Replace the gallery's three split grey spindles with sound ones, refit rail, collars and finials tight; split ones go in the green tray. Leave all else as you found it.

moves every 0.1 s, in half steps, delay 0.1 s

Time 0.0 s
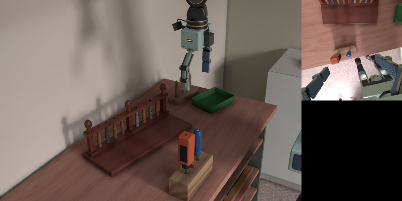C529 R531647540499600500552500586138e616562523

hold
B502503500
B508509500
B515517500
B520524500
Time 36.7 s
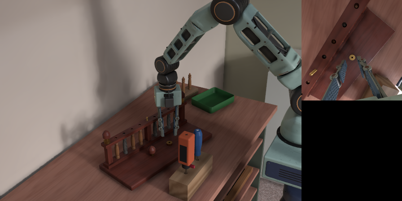C529 R509715575500600500600500509036e555583532

R444440470501526498500
R428454460499532497500
R416462453498536499500
R413468454500540500500
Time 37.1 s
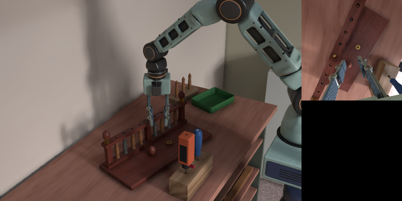C529 R497700569500600500600500491040e556582525

R414470452500540500500
R413470451500540500500
R413468451502540501500
R413468454502538501500
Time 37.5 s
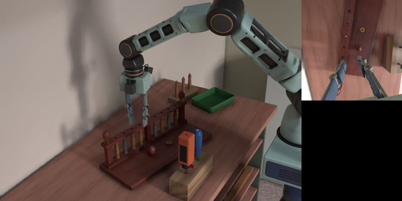C529 R478693558501600499592499462040e548588519

R415470455500538500500
R418472457499538502500
R433476463501530503500
R454484476501520503500
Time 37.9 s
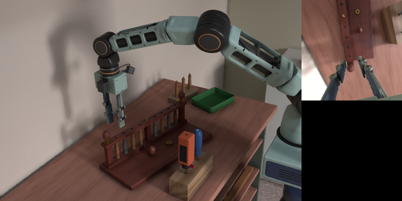C529 R459686548501600500577499436040e539600515

R475492488499512502500
hold
hold
hold
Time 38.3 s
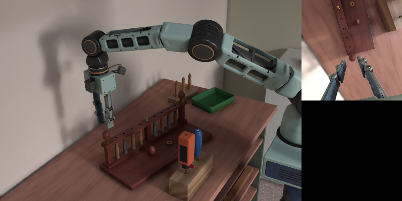C529 R453684544501600500570499429040e535605516

R499512497500522500500
R498526496500546500500
R498536496500560500500
R498538499502570501500
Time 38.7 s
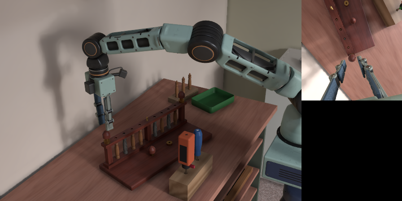C529 R453687544500600500558499418040e535606515

R499540497502572501500
R501540498500564500500
R500534500500544500500
R499526502500522500477e494516490
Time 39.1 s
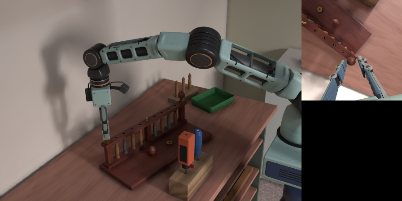C529 R453695543500600500510500400040e533609512

R500514500500508500500
hold
hold
hold
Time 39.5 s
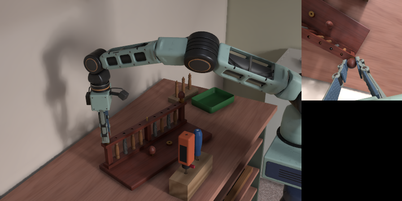C529 R453699544500600500499500400027e532611511

hold
hold
hold
R500504500
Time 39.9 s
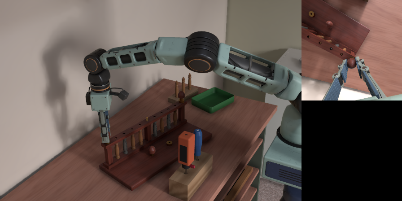C529 R453699544500600500499500400026e532611511

R500508500500492500500
R500510500500452500500
R500510500500410500500
R500510500500394500500
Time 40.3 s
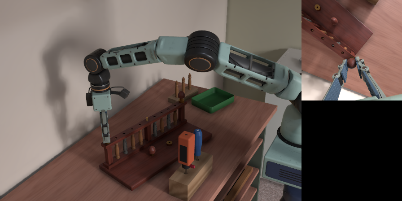C529 R453699543500600500523500403026e532611511

R500510500500388500500
R500510500500388500500
R499510502498388499500
R499510502498388499500
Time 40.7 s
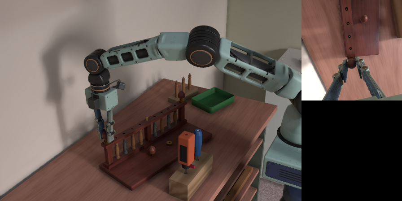C529 R453699543500600500587500451026e533609515

R499508502498388499500
R499508502498388499500
R497506501498388499500
R497506501498388499500
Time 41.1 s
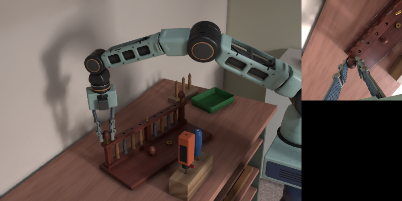C529 R453699543500600500595500532026e534607519

R497504501498388499500
R497504501500388500500e498500515
R497504501500390500500
R498502499500390500500
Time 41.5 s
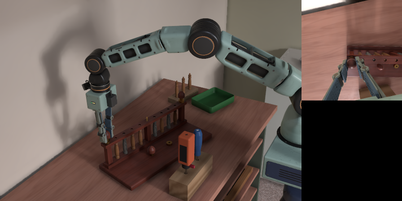C529 R453699544500600500539500592026e535606524

R497502498500390500500
R497502498498390499500
R497502498498388499500
R497502498498388499500
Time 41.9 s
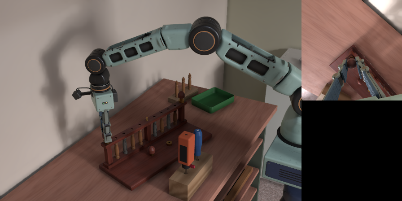C529 R453699544500600501457499590026e536605528

R498502496497390501500
R498502496497390501500
R498502496498390499500
R498502496498388499500
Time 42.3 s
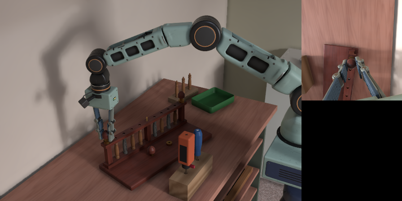C529 R453699544499600501404499529026e537605533

R499502497498388499500
R500502496498390499500
R500502496498390499500
R500502496499392497500
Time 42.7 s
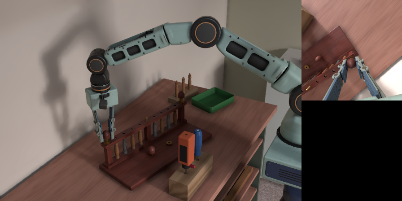C529 R453699544499600501415499448026e538606538

R499502497499398497500
R501502498498436499500
R501502498500476500500
hold
